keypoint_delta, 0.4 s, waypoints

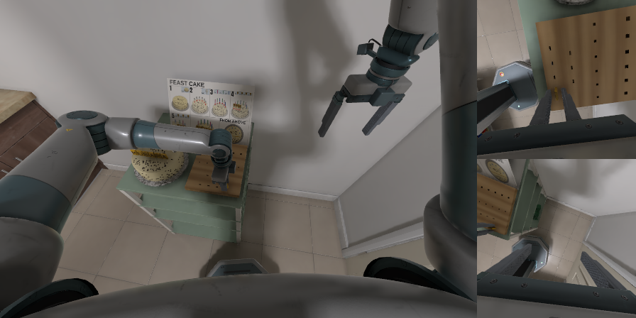R 322 379 381, 0 100 -1, 100 0 6, 128. L -56 654 344, 0 100 0, 16 0 99, 26. Base. Camera 711, 0 81 59, 100 0 0

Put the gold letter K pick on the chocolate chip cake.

R500500500500500500500500500 L500497500496501475504501526 B500500500
